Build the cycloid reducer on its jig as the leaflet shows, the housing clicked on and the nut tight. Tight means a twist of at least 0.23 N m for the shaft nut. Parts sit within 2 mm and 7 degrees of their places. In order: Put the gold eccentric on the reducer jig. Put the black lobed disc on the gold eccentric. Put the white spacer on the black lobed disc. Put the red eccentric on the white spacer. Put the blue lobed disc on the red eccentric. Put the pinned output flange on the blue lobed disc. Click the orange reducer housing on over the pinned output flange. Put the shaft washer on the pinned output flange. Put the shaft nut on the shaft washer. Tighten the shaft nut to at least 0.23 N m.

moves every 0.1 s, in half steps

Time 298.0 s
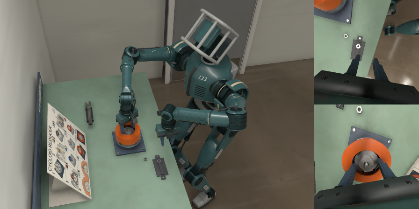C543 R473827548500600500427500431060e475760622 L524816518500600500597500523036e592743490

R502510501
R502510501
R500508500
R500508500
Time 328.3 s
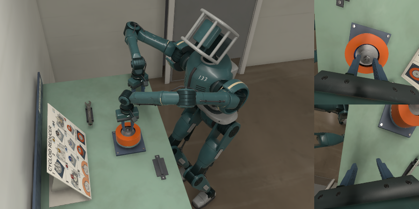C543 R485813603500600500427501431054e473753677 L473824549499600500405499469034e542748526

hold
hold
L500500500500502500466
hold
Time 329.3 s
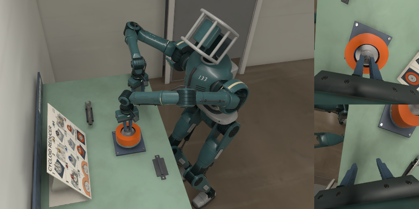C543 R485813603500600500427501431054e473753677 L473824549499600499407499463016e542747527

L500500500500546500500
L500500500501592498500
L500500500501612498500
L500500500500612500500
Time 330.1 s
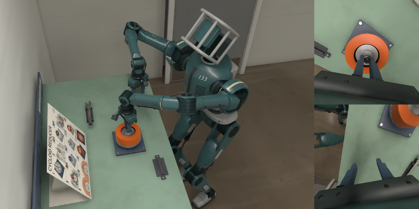C543 R485813603500600500427501431054e473753677 L474824549499600500453500588016e542753522

L499500502501614498500
L499500502501614498500
L499500502501614498500
L499500502500614500500
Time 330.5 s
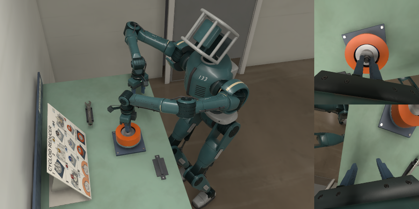C543 R485813603500600500427501431054e473753677 L474824549499600500534501594016e542757520

L498500503501614498500e500506500
L498500503501616498500
L498500503501616498500
L499500504501614498500
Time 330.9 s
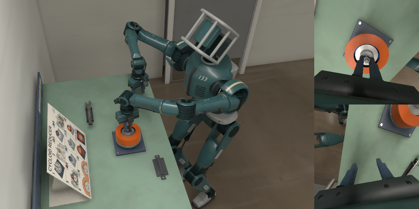C543 R485813603500600500427501431054e473753677 L473824549499600499592501538016e542759519

L499500504501614498500
L499502504501614498500
L499502504501614498500
L499502504501614498500
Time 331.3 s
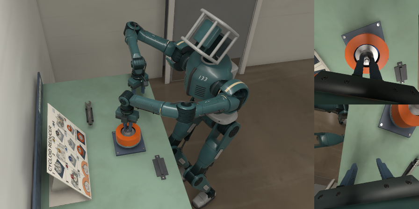C543 R485813603500600500427501431054e473753677 L473824549498600500591501458016e542762518

L501502506499616497500
L502502504499616497500
L502502504499614497500
L502502504499612497500e495504504
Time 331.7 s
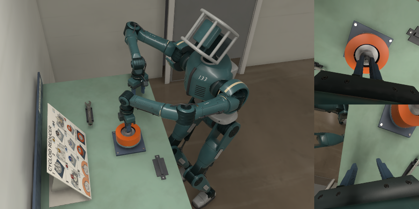C543 R485813603500600500427501431054e473753677 L473824549498600500530501405016e542764517

L502502504499598497500
L502502504499576497510
L503502502499544497500
hold
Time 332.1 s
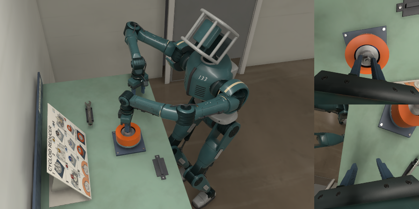C543 R485813603500600500427501431054e473753677 L473824549499600500484500401026e542765517

L500500500
L500500500498492499508
L500500500498454499500
L500500500500412500500
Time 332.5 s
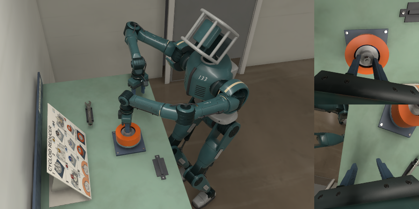C543 R485813603500600500427501431054e473753677 L473824549500600500506500400034e542765518

L500500500499390502500
L500500500499386502500
L500500500500386500500e502484504
L500500500502386501500
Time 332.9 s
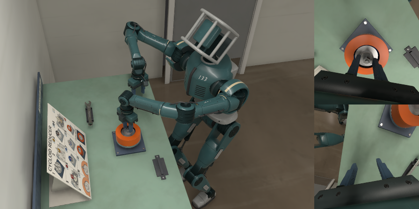C543 R485813603500600500427501431054e473753677 L473824549500600500578500437034e542763518

L500498500499386502500
L500500500499384502500
L499500502500386500500
L500500500502386501500
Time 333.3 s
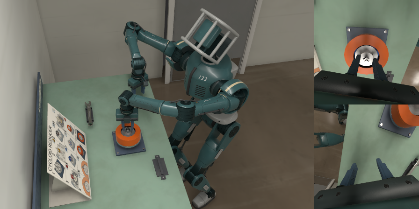C543 R485813603500600500427501431054e473753677 L473824549500600500599500515034e542761519

L500498500499386502500
L501498498499386502500
L500500500500386500500
L500500500500386500500e499484509
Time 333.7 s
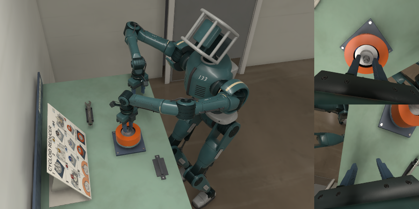C543 R485813603500600500427501431054e473753677 L473824549500600500555500583034e542759519

L500500500499386502500
L500500500499386502500
L500500500502386501500
L500500500500386500500
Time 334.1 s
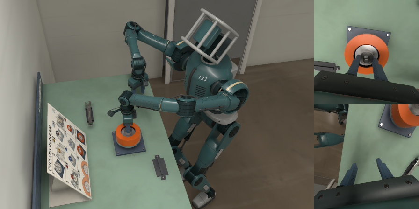C543 R485813603500600500427501431054e473753677 L473824549499600500476500597034e542755521

L500498500499386502500
L500498500499386502500e501476513
L500500500500386500500
L500500500500386500500
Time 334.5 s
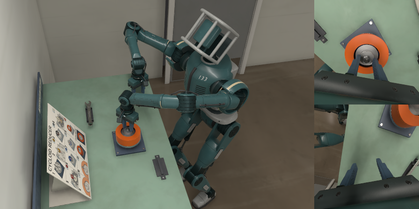C543 R485813603500600500427501431054e473753677 L473824549500600500412500548034e542751523

L499500502500386500500
L500500500500388500500
L500500500500404500500
L500500500499426502500
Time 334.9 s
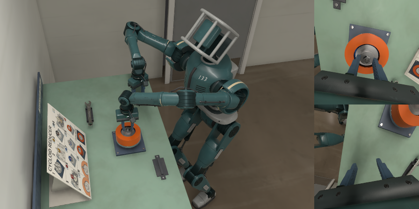C543 R485813603500600500427501431054e473753677 L473824549500600500403500475034e542749526

L500498500499460502500
L500500500500486500500
L500500500
L500500500500500500466
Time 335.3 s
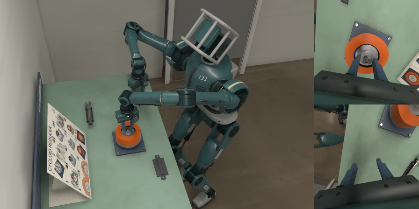C543 R485813603500600500427501431054e473753677 L473824549499600500407499464034e542748526

hold
L500500500
hold
hold
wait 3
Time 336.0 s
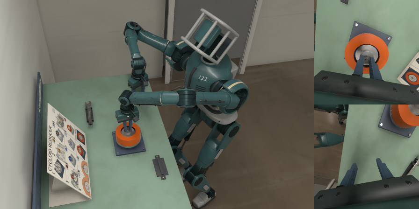C543 R485813603500600500427501431054e473753677 L473824549499600500407499464016e542748526

L500502500501546498500
L500502500501592498500
L500502500500614500500
L500502500500614500500
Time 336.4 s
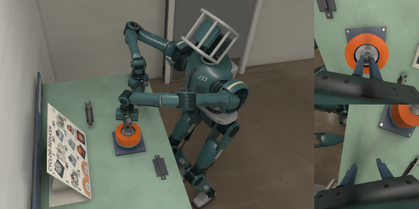C543 R485813603500600500427501431054e473753677 L473824549499600500401499516016e542750524

L500502500501614498500
L500502500501614498500
L500502500501614498500e499512494
L499502502500614500500
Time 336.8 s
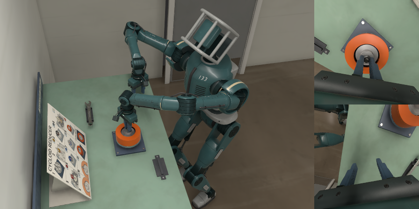C543 R485813603500600500427501431054e473753677 L474824549499600500445500584016e542754522

L499502502500614500500
L499502502500614500500
L499502502500616500500
L499502502499616497500
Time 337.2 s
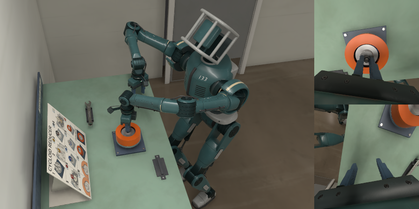C543 R485813603500600500427501431054e473753677 L474824549499600500525500597016e543757520

L499502502499614497500
L498502503500614500500
L498502503501614498500
L499502504501614498500
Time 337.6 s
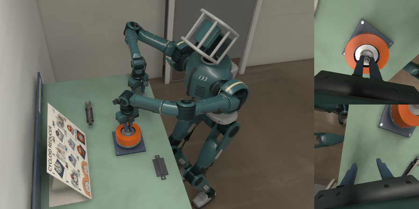C543 R485813603500600500427501431054e473753677 L473824549499600499588501547016e542760519

L499502504501614498500e498508499
L499502504501616498500
L499502504501616498500
L499502504501614498500
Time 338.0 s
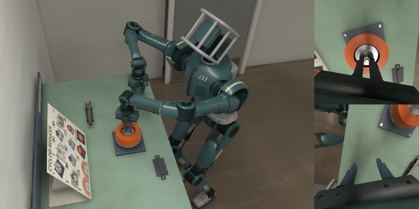C543 R485813603500600500427501431054e473753677 L473824549499600499594501466016e542762518

L502502504502614497500
L502502504501614496500
L502502504499616497500
L502502504499612497500
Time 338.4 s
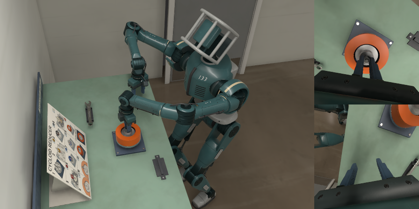C543 R485813603500600500427501431054e473753677 L473824549498600500538500408016e542764517

L502502504499596497500e498502503
L502502504499574497510
L502502504499544497500
L502502501
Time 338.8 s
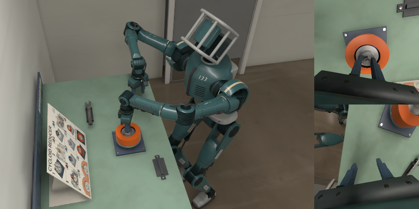C543 R485813603500600500427501431054e473753677 L473824549499600500484500401026e542765517

hold
L499500497500492500508
L500500500500454500500
L500500500500412500500
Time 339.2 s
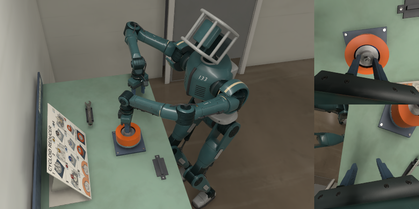C543 R485813603500600500427501431054e473753677 L473824549499600500496500400034e542765517

L500500500500390500500
L500500500499386502500
L500500500499386502500
L500500500500386500500e499488504
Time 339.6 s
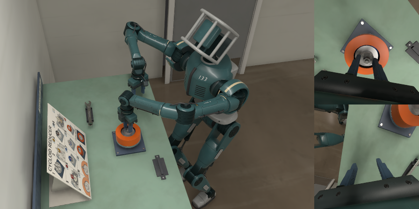C543 R485813603500600500427501431054e473753677 L473824549499600500570500429034e542764518

L500500500500384500500
L500498500499386502500
L500500500499386502500
L500500500501386503500
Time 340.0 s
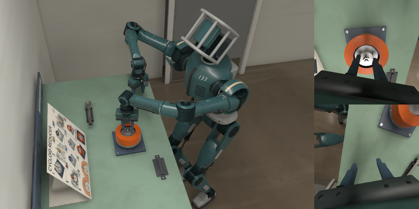C543 R485813603500600500427501431054e473753677 L473824549500600499600500504034e542761519

L500500500502386501500e502482504
L500500500500386500500
L499500502500386500500
L500500500499386502500
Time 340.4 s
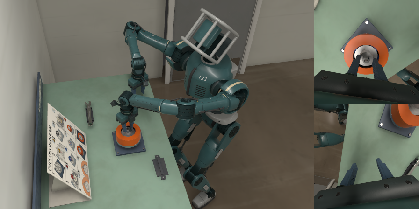C543 R485813603500600500427501431054e473753677 L473825549500600500565500576034e542758520

L500500500499386502500
L500500500500386500500
L500500500500386500500
L500500500499386502500
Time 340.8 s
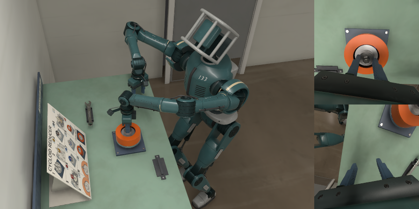C543 R485813603500600500427501431054e473753677 L473825549500600500487500599034e542756521

L500500500499386502500
L500500500500384500500
L500500500500386500500e501480513
L500500500500386500500
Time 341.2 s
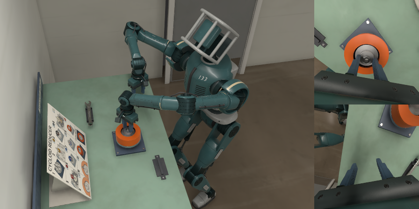C543 R485813603500600500427501431054e473753677 L473825549500600500418500557034e542753523

L500498500499386502500
L500500500499388502500
L500500500500406500500
L500500500500426500500
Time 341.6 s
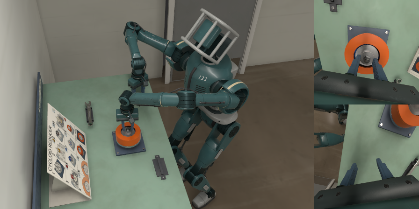C543 R485813603500600500427501431054e473753677 L473825549499600500401499483034e542749525

L500500500500458500500
L500500500
hold
L500500500500500500466
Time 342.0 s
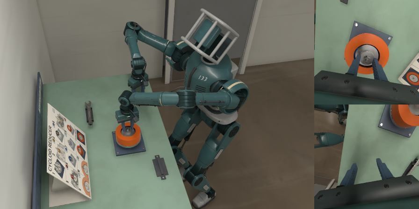C543 R485813603500600500427501431054e473753677 L473825549500600500406499465034e542749526

hold
hold
hold
hold
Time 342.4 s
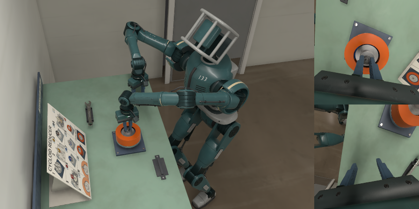C543 R485813603500600500427501431054e473753677 L473825549499600500406499465016e542749526

hold
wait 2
L500500500500546500500
L500500500500592500500
L500500500501614498500
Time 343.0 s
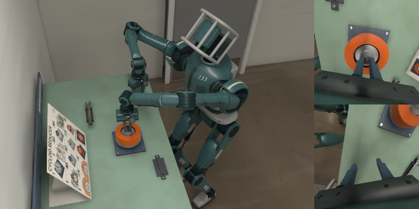C543 R485813603500600500427501431054e473753677 L473825549499600500400499496016e542750525

L500500500501614498500
L500500500500614500500
L500500500500614500500e501510491
L498500499501614498500
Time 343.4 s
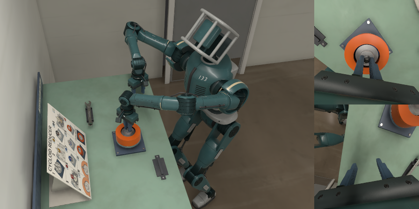C543 R485813603500600500427501431054e473753677 L474825549499600500430500571016e542753522

L497500501501614498500
L497500501500614500500
L497500501500614500500
L499500502500614500500
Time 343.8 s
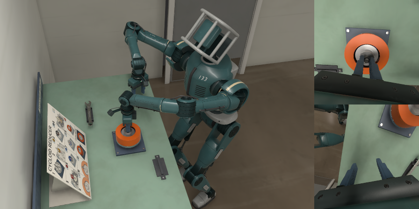C543 R485813603500600500427501431054e473753677 L474825549499600500505500600016e542757520

L498500503500614500500
L498502503501614498500
L498502503501614498500
L498502503501616498500e501508498
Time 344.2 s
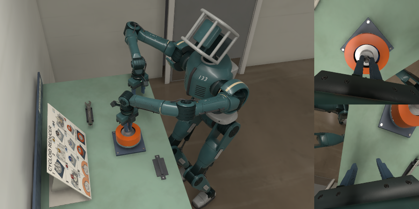C543 R485813603500600500427501431054e473753677 L474825549499600500577501564016e542760519

L499502504501612498500
L499502504501598498500
L499502504501584498500
L499502504501582498500
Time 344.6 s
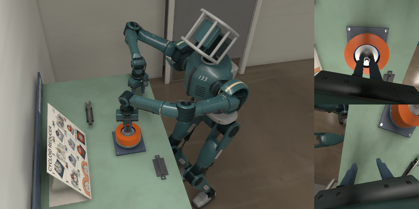C543 R485813603500600500427501431054e473753677 L473825549499600499600501497016e542762518

L501502506501586498500
L501502506501582498500
L501502506501572498500
L501502506501562498500
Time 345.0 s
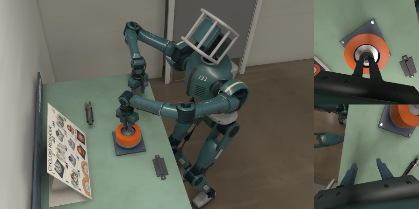C543 R485813603500600500427501431054e473753677 L473825549499600500582501443016e542763518

L502502504501552498500
L502502504501536498500
L502502504499524497500
L502502504499518497500
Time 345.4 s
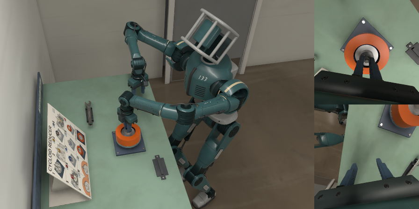C543 R485813603500600500427501431054e473753677 L473825549499600500564501423016e542764517

L502502504501518498500
L502502504501516498500
L502502504501516498500
L502502504501518498500
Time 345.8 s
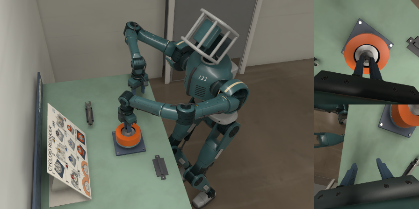C543 R485813603500600500427501431054e473753677 L473825549499600500554500416016e542765517

L502502504501518498500
L502502504501516498500
L502502504501516498500
L502502504501518498500
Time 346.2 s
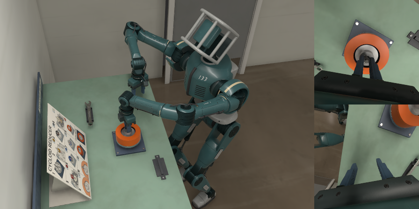C543 R485813603500600500427501431054e473753677 L473825549499600500544500410016e542765517

L502502504501518498500
L502502504499512497500
L502502504499508497500
L502502504501508498500
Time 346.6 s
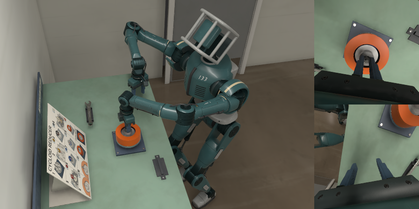C543 R485813603500600500427501431054e473753677 L473825549499600500537500407016e542765517

L502502504501508498500
L502502504500508500500
L502502504500508500500
L502502504501508498500
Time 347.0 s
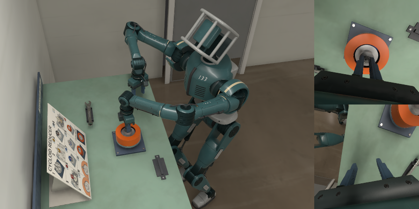C543 R485813603500600500427501431054e473753677 L473825549499600500533500406016e542765517

L502502504501508498500
L502502504501508498500
L502502504501508498500
L502502504501508498500
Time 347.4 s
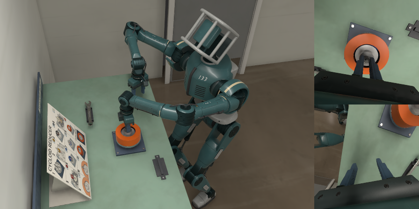C543 R485813603500600500427501431054e473753677 L473825549499600500529500404016e542765517

L502502504501508498500
L500500500500498500500
hold
hold
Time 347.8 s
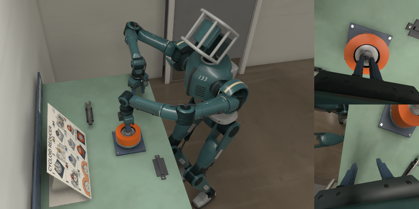C543 R485813603500600500427501431054e473753677 L473825549499600500529500404016e542765517

hold
hold
L500500500500498500512
hold
hold
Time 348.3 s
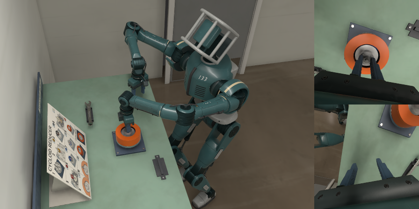C543 R485813603500600500427501431054e473753677 L473825549499600500529500404026e542765517

hold
L500492500
L503474499
L516460494500500500522
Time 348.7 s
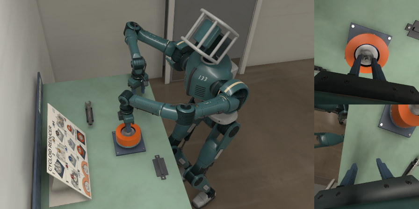C543 R485813603500600500427501431054e473753677 L473822549499600500530500404028e542764517

L542456480
L566458467
L584466460
L594474457501500498500
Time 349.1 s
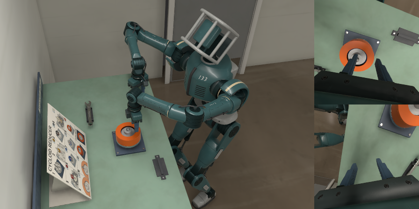C543 R485813603501600500427501431054e473753677 L485814543498600499529500404050e552759506

L598482455
L595484455
L591486458
L577488465499500497500e571492463
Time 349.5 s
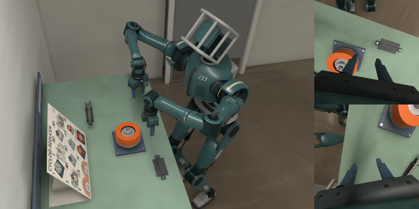C543 R485813603501600500427501431054e473753677 L505810533498600500529500404050e570757493

L556492475e552492477
L534496485
L514498493
L504500498501500498500
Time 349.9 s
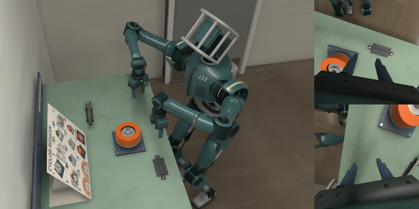C543 R485813603500600500427501431054e473753677 L513809529499600499529500404050e578756490

hold
hold
L500500500
hold
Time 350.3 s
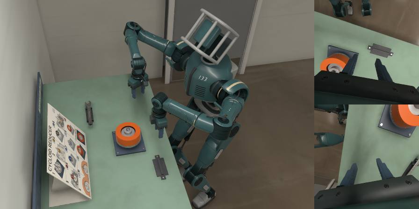C543 R485813603500600500427501431054e473753677 L513809529500600500529500404050e578756490

hold
hold
hold
hold
